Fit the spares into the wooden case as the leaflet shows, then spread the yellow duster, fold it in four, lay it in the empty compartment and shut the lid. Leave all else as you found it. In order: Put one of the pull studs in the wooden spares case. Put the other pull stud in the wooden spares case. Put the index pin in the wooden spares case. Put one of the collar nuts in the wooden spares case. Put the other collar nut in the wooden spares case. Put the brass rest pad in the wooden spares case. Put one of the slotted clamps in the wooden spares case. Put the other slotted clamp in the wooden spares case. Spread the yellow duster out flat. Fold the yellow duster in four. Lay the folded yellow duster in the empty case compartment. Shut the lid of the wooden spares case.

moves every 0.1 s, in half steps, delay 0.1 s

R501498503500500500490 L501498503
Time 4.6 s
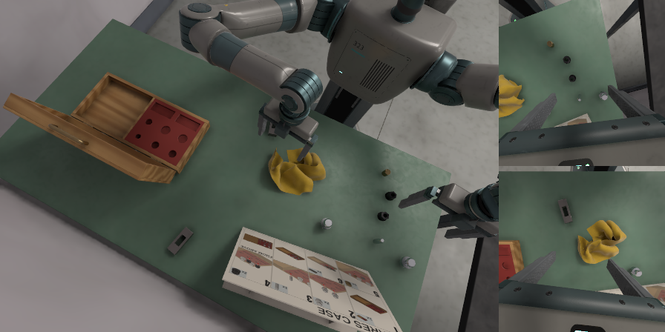C570 R531684333500600500581500442128e474635393 L629683279500600500581500442128e707595308

R509502491500502500500
R523508474500506500481
R542518447500512500500
R562526422500516500490 L499498502
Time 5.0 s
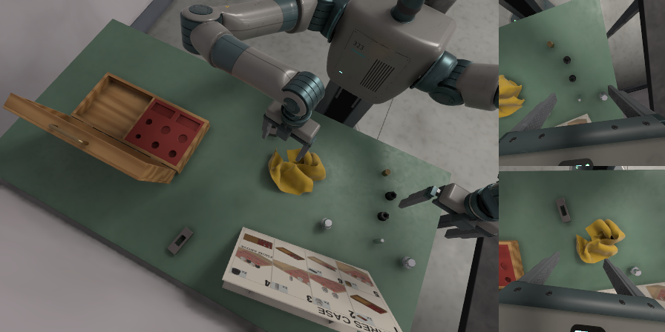C570 R534685329500600500580500440109e477635389 L629683279500600500581500442128e707596308

R578534401500520500500
R589538389498522499490
R595540381497524501500
R597540377497526501490e608510395
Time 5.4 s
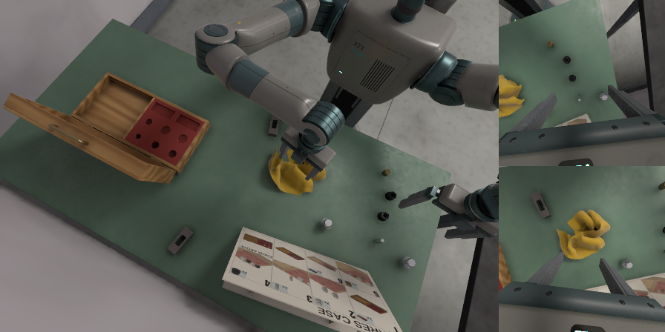C570 R546690313500600501573501432089e489637374 L629683278500600500581500442128e707595308

R597542377497526501500
R597542377497526501491
R595540381496526500500
R589538389496524500490
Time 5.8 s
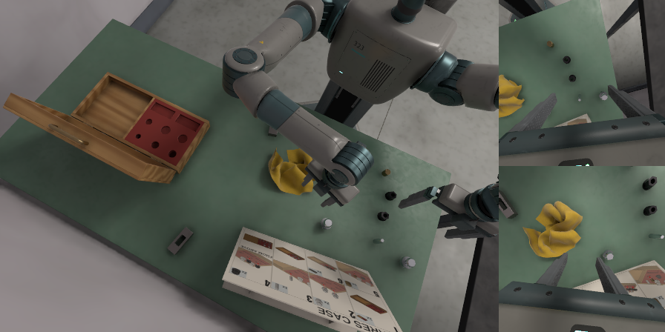C570 R559696296500600501564501423070e502638362 L629683279500600500581500442128e707595308

R575532406496520500500
R557524428497514501500
R536514454497510501500
R520506475
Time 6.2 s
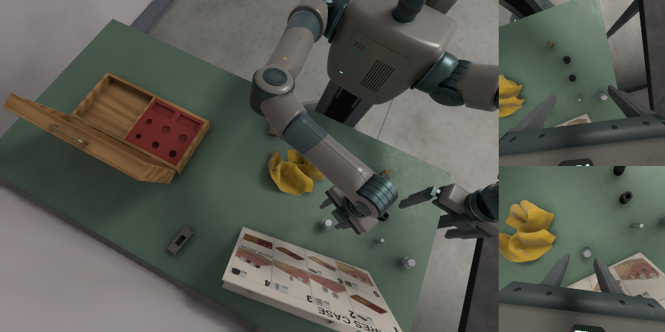C570 R572701281500600501555501417060e522642350 L629683278500600500581500442128e707595308

hold
hold
hold
hold
hold
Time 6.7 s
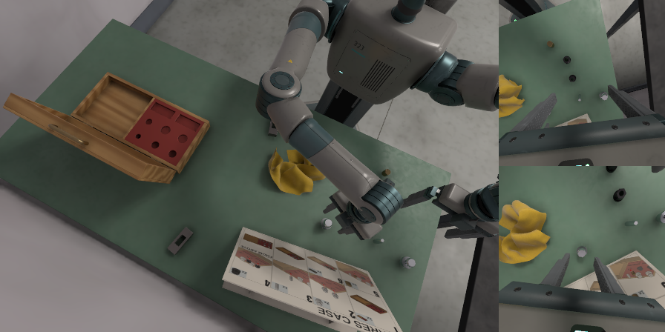C570 R573702280500600500554500416060e524642349 L629683279500600500581500442128e707595308

hold
R499496506
hold
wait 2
R498500504500500500493
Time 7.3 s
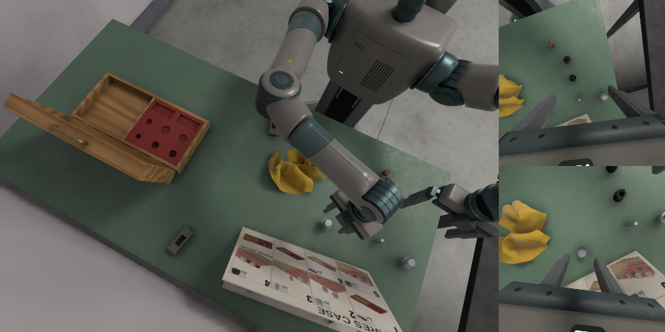C570 R573702280500600500554500416060e524642349 L629683279500600500581500442128e707595308

R498516504
R498534504501500498497
R498550504
R498558504
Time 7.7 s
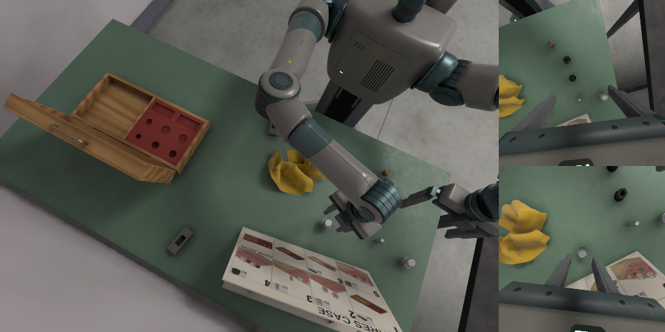C570 R573704280500600500554500416050e523643349 L629683279500600500581500442128e707595308

R498560504498500499500
R498560504
R499552502
R499544502
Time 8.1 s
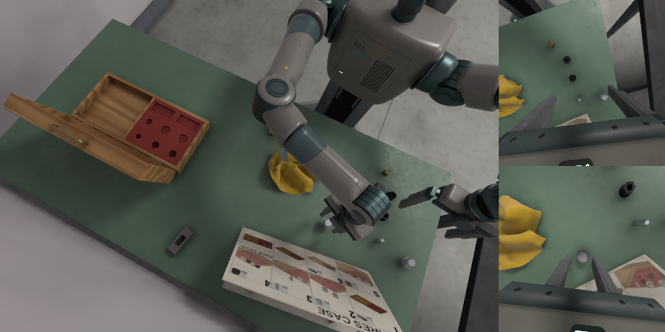C570 R572714280500600500554500416050e522650349 L629683279500600500581500442128e707595308

R499530502
hold
hold
hold
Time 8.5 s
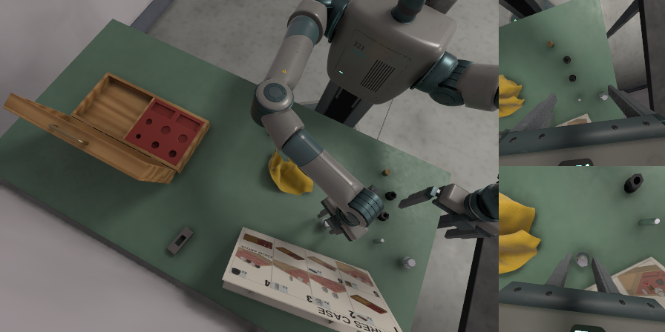C570 R572719280500600500554500416050e521652349 L629683279500600500581500442128e707595308

hold
R501498503500500500460
R501498503502500501460
R501498503502500501460
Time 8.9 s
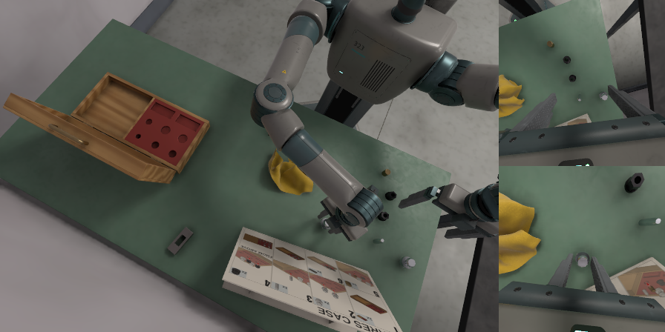C570 R572719280500600500554500416030e521652349 L629683279500600500581500442128e707595308

R501498503500500500490
R501498503500500500490
R501494503498500499490
R501472503
R497444505
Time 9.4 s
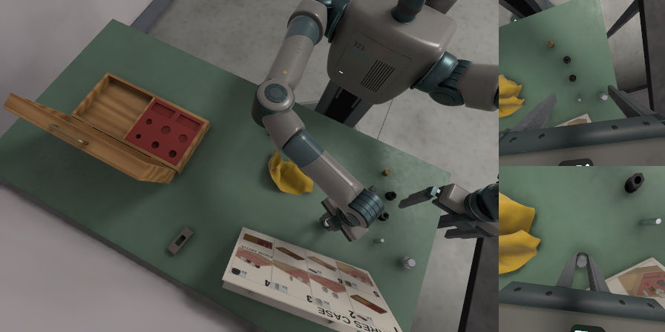C570 R572719280500600500554500416027e522652348 L629683279500600500581500442128e707595308

R484406517500498500500
R464386533500496500500
R431396561500494500500
R402422586500494500500
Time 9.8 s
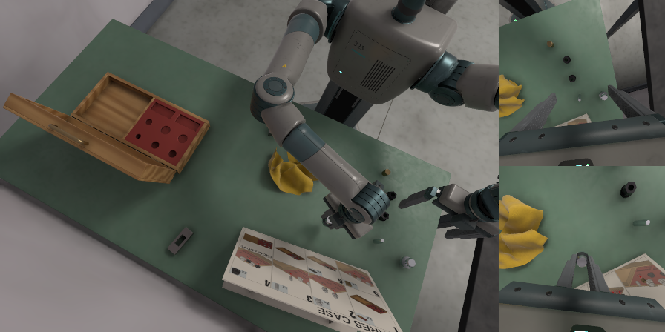C570 R571709281500600500555500416027e520646350 L629683278500600500581500442128e707595308

R378452605502494501500
R367470613502494501500
R364480615502492501500
R364484618503492499500
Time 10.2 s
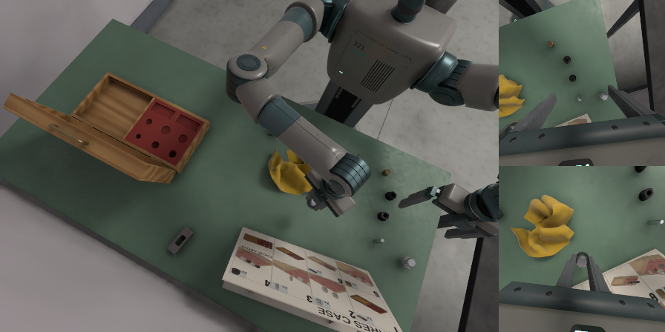C570 R555699295500600499558499418027e502640361 L629683279500600500581500442128e707595308

R363484620503492499500e382498618
R364484618503494499500
R369484614502494501500
R380486606502494501500
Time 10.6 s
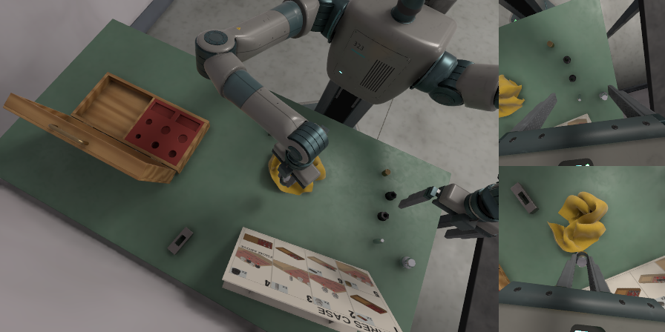C570 R534696312500600500561500421027e483640379 L629683279500600500581500442128e707596308

R401488588
R426492567502496501500
R455494542
R476496524
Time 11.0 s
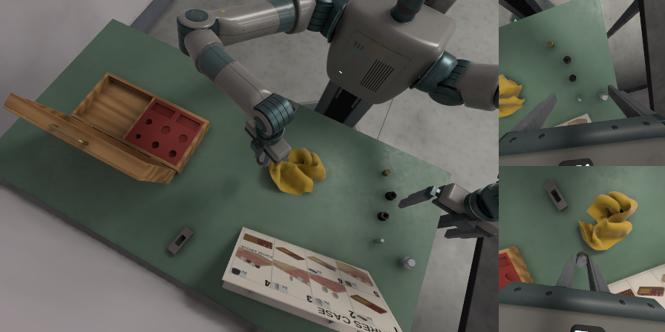C570 R516695327500600500563500423027e470641398 L629683279500600500581500442128e707596308

hold
R497498505500500500500
hold
hold
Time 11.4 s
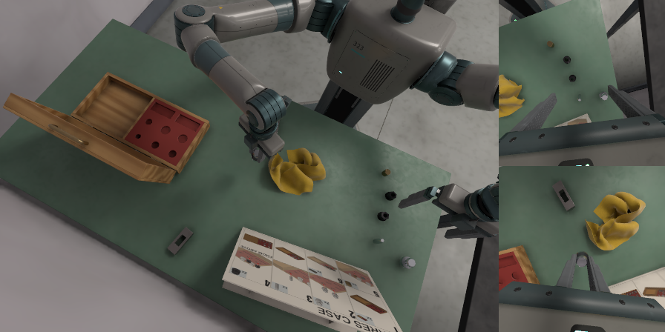C570 R514695328500600500564500423027e469641399 L629683279500600500581500442128e707596308

hold
hold
B501495501
B503487503
B506477505
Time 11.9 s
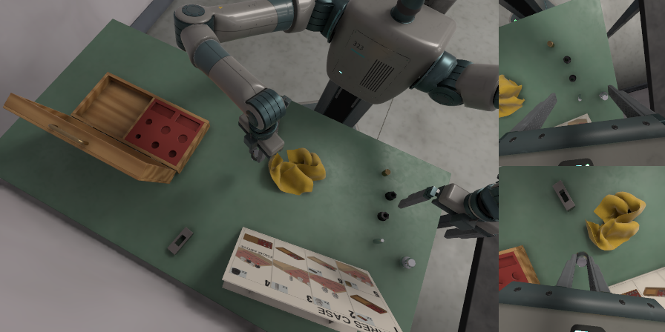C570 R514694328500600500564501423027e469641399 L629683279500600500582500442128e707596308

B509468506
B511460508
B512452510
B514445511
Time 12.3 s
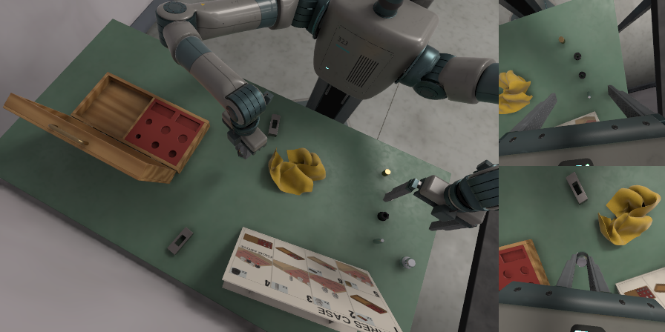C570 R499695332500600500566500425027e452642402 L615683285500600500583500444128e692595317

B516440512
B517436513
B518433514
B519431515
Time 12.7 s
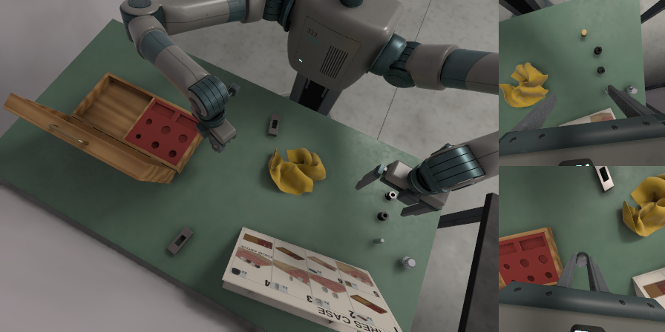C570 R480695336500600500568500427027e434641404 L598683293500600500585500447128e677596326

B519430515
B518431514
B517434513
B516438513
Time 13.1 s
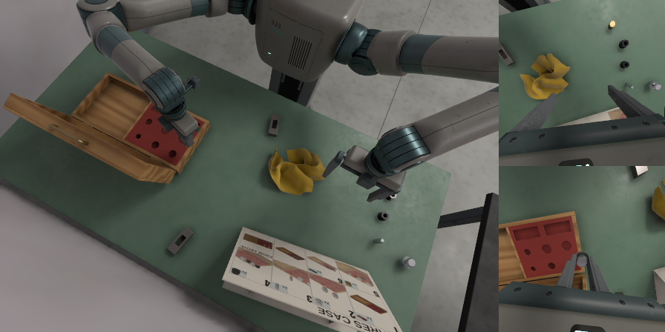C570 R456695341500600500571500430027e407641406 L575683303500600500587500451128e653596338

B515443512
B514449510
B512456509
B509464508
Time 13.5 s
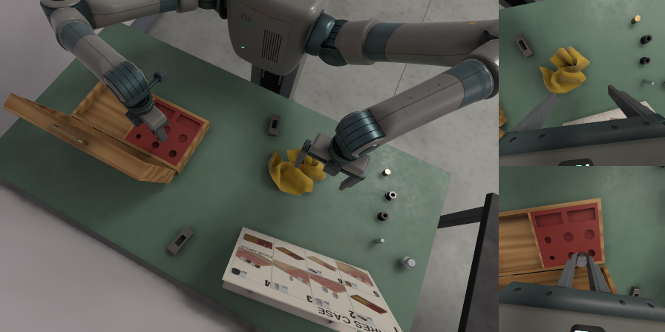C570 R436695344500600500573500432027e385641407 L556683310500600500588500453128e632596348

B507473506
B504482503
B502491501
hold
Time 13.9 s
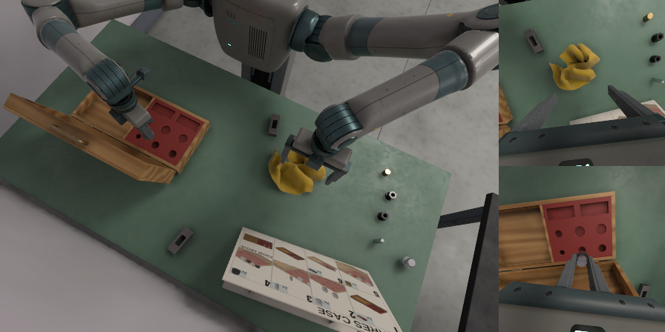C570 R427695345500600500574500433027e373641408 L548683313500600500589500455128e622596353

hold
hold
hold
hold
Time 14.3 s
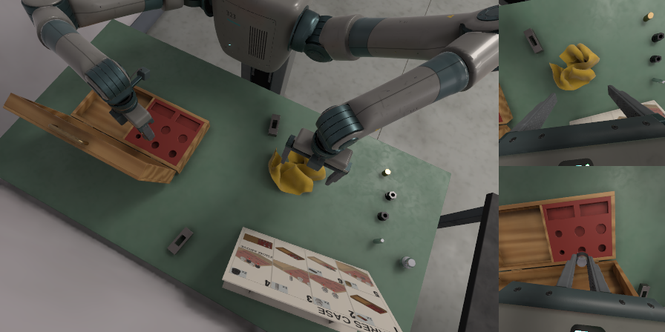C570 R428695345500600500574500433027e373641408 L549683312500600500589500455128e621596353

hold
hold
hold
R501514503 L519502490500502500493
R500532504 L539506473500504500486
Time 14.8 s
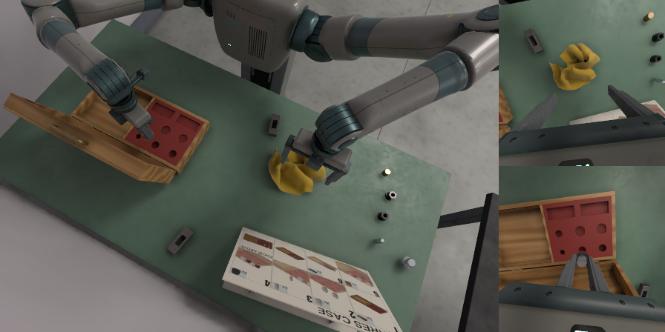C570 R427695345500600500574500433027e373641408 L549683312500600500589500455128e621596353

R500548504 L571514452500506500500
R500554504 L594520435500508500494
R501552503 L612524422500510500500
R501546503 L623526414500510500493
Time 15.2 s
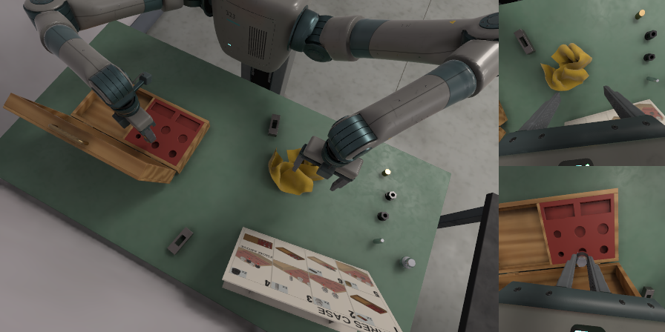C570 R427702345500600500574500433027e372646408 L559685305499600500588501452108e630604353

R501530503 L630528411498510499500
L632528410499510497493
L635528409499512497500
L633528408499512497493
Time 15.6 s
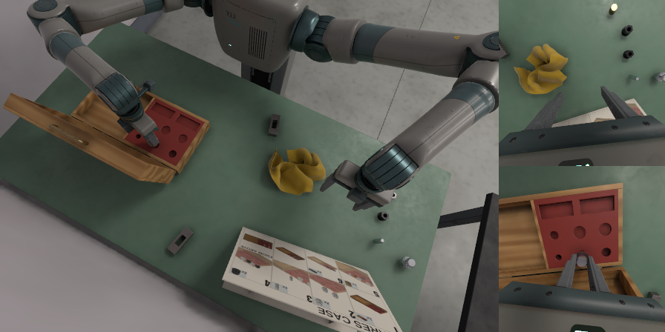C570 R428707345500600500574500433027e371649408 L576689292499600501585501448094e636612353

L635528409499512497500
L633528408496512498493
L633526408496512498500
L633526408496512498494
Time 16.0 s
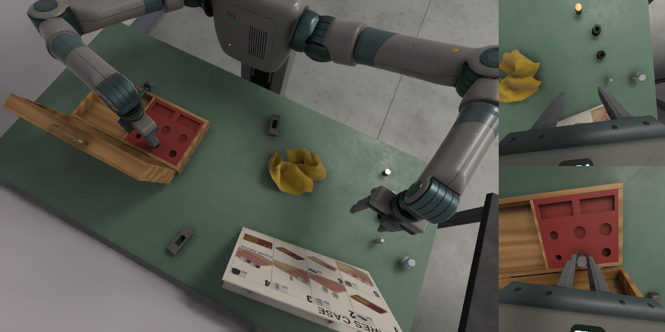C570 R428707345500600500574500433027e371649408 L596693278499600501582502442080e640620351

L634526406499510497500
L633526408499510497493
L626524413497510496500
L613520420496510498493
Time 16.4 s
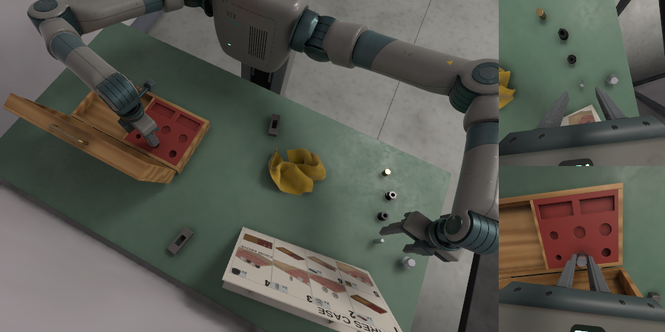C570 R428707345500600500574500433027e371649408 L617698264499600502578502438067e638625346

L591516435496508498500
L567510452496506498500
L540506472
hold
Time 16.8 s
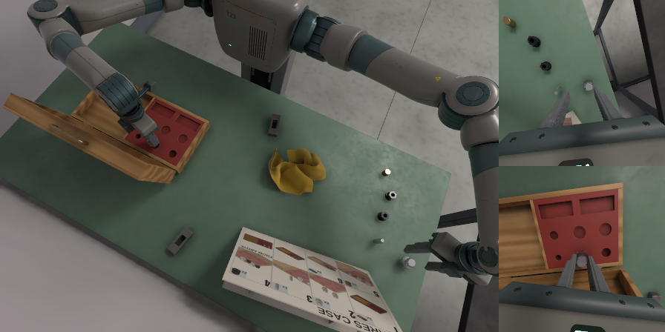C570 R428707345500600500574500433027e371649408 L632702253499600501575502434060e632630338

hold
L502496501
hold
hold
hold
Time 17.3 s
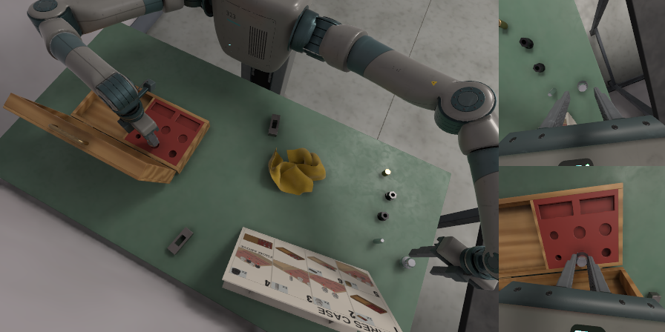C570 R428707345500600500574500433027e371649408 L635702251500600500575500434060e630630336

hold
hold
L499494506
hold
L499494506
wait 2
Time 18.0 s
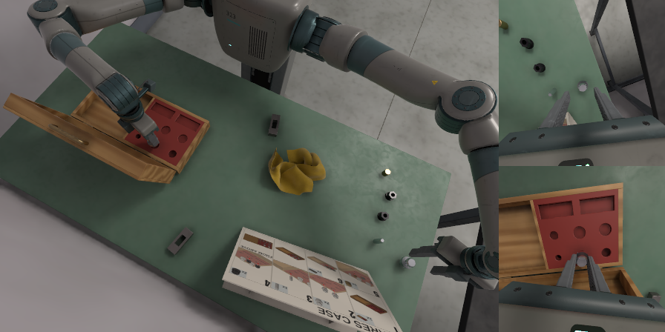C570 R428707345500600500574500433027e371649408 L635702251500600500575500434060e630630336

hold
R499502502
R499506502
R499510502
R499512502
R499512502
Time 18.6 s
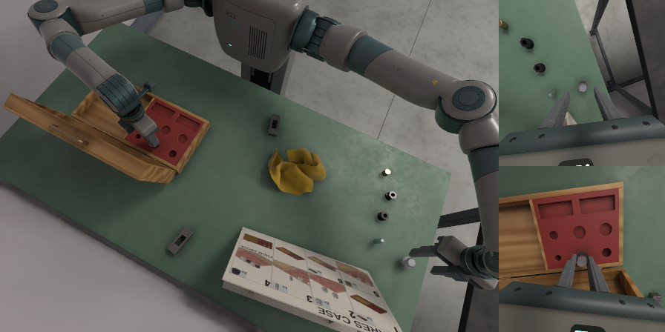C570 R428708345500600500574500433027e371650408 L635702251500600500575500434060e630630336

R499514502
R498514504
R498514504
R500514504
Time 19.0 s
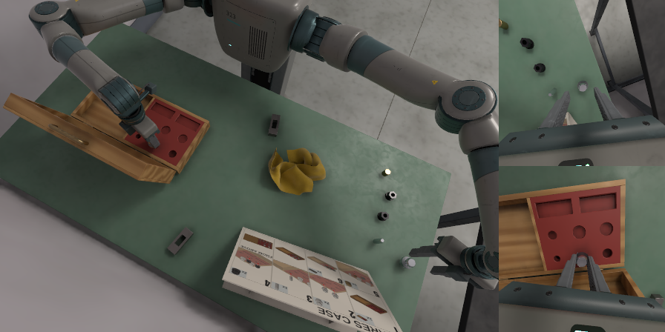C570 R428710345500600500574500433027e371651408 L635702251500600500575500434060e630630336

R501512503
R501510503
hold
hold
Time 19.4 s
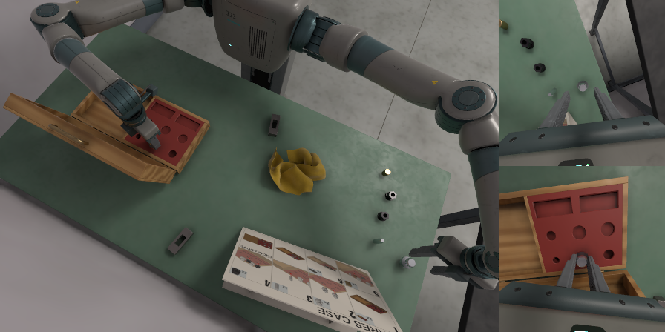C570 R427713345500600500574500433027e371652408 L635702251500600500575500434060e630630336

L499516502500502500493
L498534499500502500490
L497550496
L497558496
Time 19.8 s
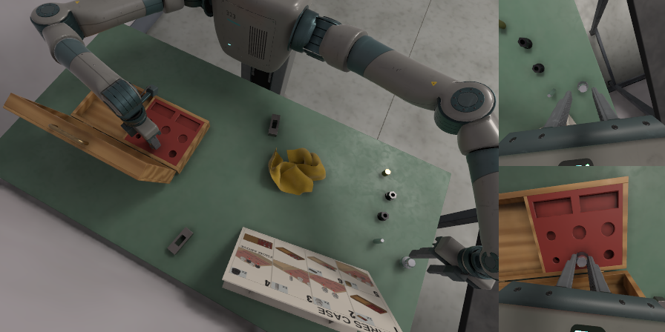C570 R428713345499600500574501433027e371652407 L635705251500600500574500433050e630631336

L498558499
L499558502
L499550502
L499544502
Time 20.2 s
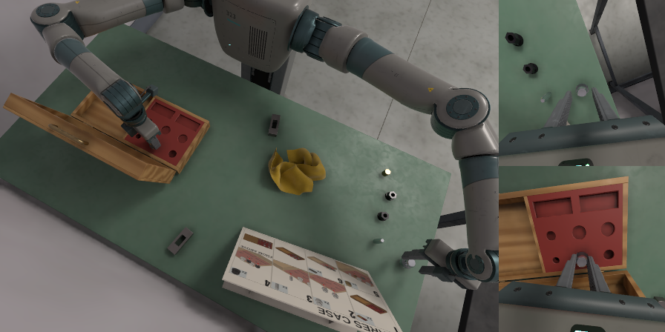C570 R428713345499600500574501433027e371652407 L635714250500600501574500433050e630635335

L498528504
hold
hold
hold
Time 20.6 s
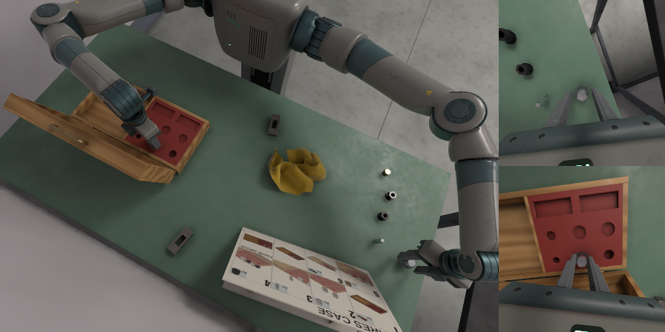C570 R428713345499600500574501433027e371652407 L635719250500600500574500433050e631637334

hold
R499498502500500500500
hold
hold
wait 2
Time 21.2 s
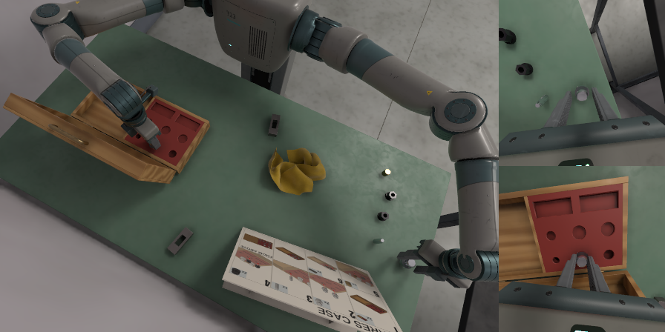C570 R428713345499600501574501433027e371652407 L635719250500600500574500433050e631637334

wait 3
R499498502500500500517 L501496503498500499460
L499496502498500499460
R498496504 L499498502498498499462
R496480507498500499500 L499498502
R489460517
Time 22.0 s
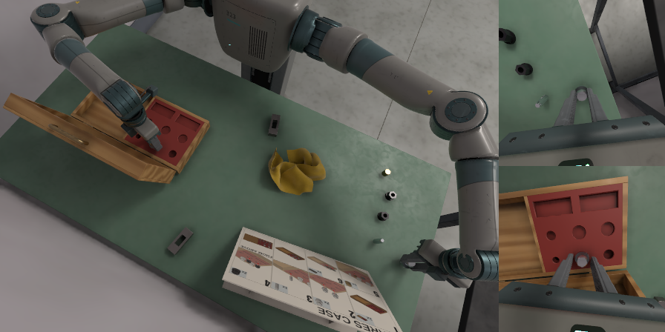C570 R427712345499600501574501433044e371652407 L635719250500600500574500433027e631637335

R468444539
R443438565 L499494502
R418448590 L499474502
R402462606501500498500 L498448504
